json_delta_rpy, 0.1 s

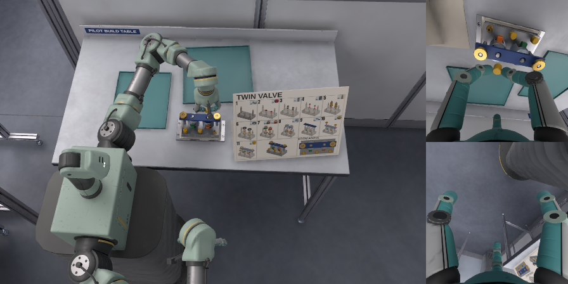R 356 -140 185, 0 0 -100, 0 100 0, 142, tips 0 -82 147, 71 41 147, -71 41 147. L 332 427 155, -2 14 -99, -74 -67 -8, 83, tips 0 17 146, 18 -7 148, -97 -56 127. Base. Camera 431 -375 1436, -5 45 -89, 100 6 -2

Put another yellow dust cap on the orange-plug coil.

{"left": {"position": {"x": 6.3, "y": -6.0, "z": -14.6}, "rotation": {"roll": 0.1, "pitch": 0.1, "yaw": -0.8}, "grip": 0.57}}
